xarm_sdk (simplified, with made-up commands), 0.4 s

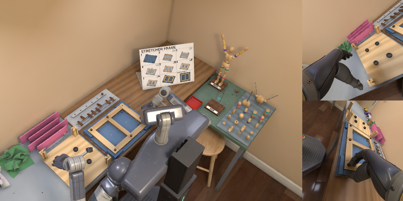R 323 -293 41, 1 2 -100, 34 94 2, 22, tips 15 28 124, 23 64 124, 6 66 125, -10 41 66, -21 40 59. L 346 322 202, 0 0 -100, -100 0 0, 96, tips 15 12 123, 21 -106 124, 4 -106 125, -13 -107 122, -28 -104 102. Base. Camera -335 658 1571, 37 -54 -76, -76 -64 9
right.set_servo_cartesian([322.7, -292.5, 40.7, 179.0, 0.1, 159.9])
right.set_gripper_position(199)
right.move_thumb(14.6, 27.8, 124.3)
right.move_index(23.3, 64.4, 124.1)
right.move_middle(6.1, 66.1, 125.4)
right.move_ring(-9.8, 40.6, 65.8)
right.move_little(-21.1, 39.5, 59.1)
left.set_servo_cartesian([346.2, 322.2, 202.4, 179.9, -0.2, -90.0])
left.set_gripper_position(850)
left.move_thumb(15.0, 12.0, 123.1)
left.move_index(21.1, -105.7, 124.2)
left.move_middle(4.0, -106.2, 125.3)
left.move_ring(-12.5, -106.9, 121.5)
left.move_little(-28.1, -104.4, 102.2)
base.move(0.0, 0.0, 0.0)

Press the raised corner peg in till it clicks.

right.set_servo_cartesian([330.7, -296.8, 51.1, 180.0, 0.0, 158.9])
right.set_gripper_position(219)
right.move_thumb(14.7, 27.7, 124.3)
right.move_index(23.3, 69.0, 126.6)
right.move_middle(6.1, 66.3, 125.4)
right.move_ring(-9.9, 40.6, 65.9)
right.move_little(-20.9, 39.5, 59.2)
left.set_servo_cartesian([347.9, 320.4, 202.9, 179.8, -0.1, -90.0])
base.move(0.0, -0.1, 0.0)
